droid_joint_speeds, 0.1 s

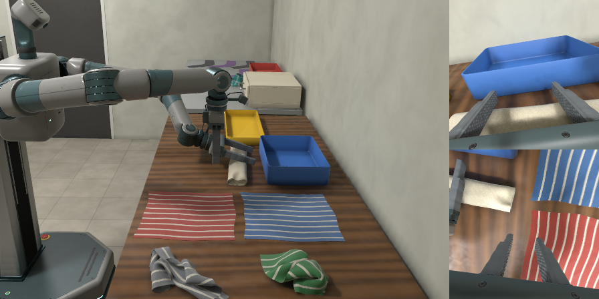R joints 107 31 -109 61 -73 88 28, 759 -309 128, 0 0 -100, -1 -100 0, 45. L joints 87 -2 -115 66 -164 62 109, 896 -76 38, 95 -1 -31, -1 -100 0, 109. Torso joints 576. Base. Camera 754 -1606 676, 2 93 -37, 100 -2 2

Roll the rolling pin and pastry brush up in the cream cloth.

[0.00, 0.00, 0.00, 0.00, 0.00, 0.00, 0.00, 0.65, -0.02, -0.02, 0.01, -0.09, 0.00, -0.06, -0.02, 0.15, 0.000, 0.000, 0.000, 0.00]
